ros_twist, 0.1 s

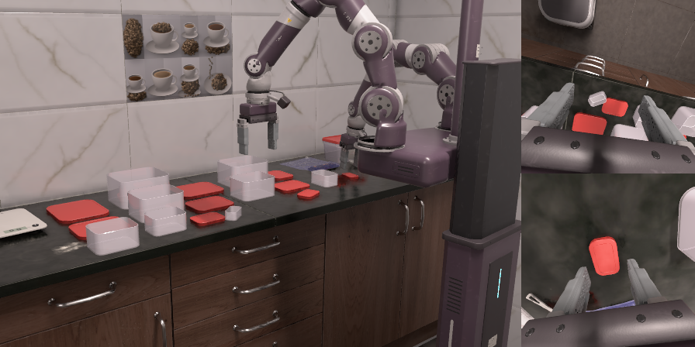R 554 -290 901, 16 -3 -99, 20 98 1, 55. L 336 366 1094, 0 0 -100, 0 100 0, 94. Base. Camera -808 1352 1411, 73 -63 -25, -66 -75 0

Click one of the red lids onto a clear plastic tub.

right_twist: {linear: {x: 0.000, y: 0.000, z: 0.000}, angular: {x: 0.00, y: 0.00, z: 0.00}}
right_gripper: {position: 0.055}
left_twist: {linear: {x: 0.000, y: 0.000, z: 0.000}, angular: {x: 0.00, y: 0.00, z: 0.00}}
left_gripper: {position: 0.094}
cmd_vel: {linear: {x: 0.000, y: 0.000}, angular: {z: 0.00}}
